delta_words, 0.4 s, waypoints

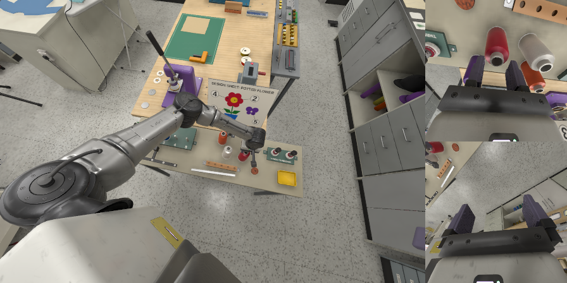R 411 291 -102, 0 100 0, 77 0 -63, 94. L 194 750 241, 0 100 -1, -98 0 20, 43. Base. Head 39 69. Camera 894, 0 93 36, 100 0 0

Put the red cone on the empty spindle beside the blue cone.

R right 0 L left 2 down 20 B500500500
